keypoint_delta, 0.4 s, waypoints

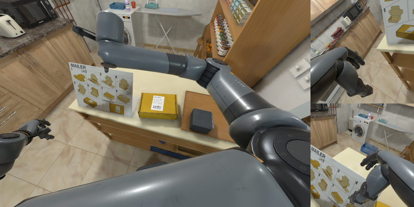R -216 294 443, -41 91 1, 5 2 100, 81, tips 17 -2 124, 28 96 125, 6 95 125, -17 95 121. L -548 514 189, -11 98 13, 66 17 -73, 60, tips 17 -8 124, 27 -85 125, 6 -85 125, -16 -86 121. Base. Head -12 55. Camera 1478, 0 82 57, 100 0 0

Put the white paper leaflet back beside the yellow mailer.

R635495511581526502526509506t500500500i500500500m500501499r500500500 L500500500497499504503501497t500500500i500500499m500500500r500500500 B500500500 E499499
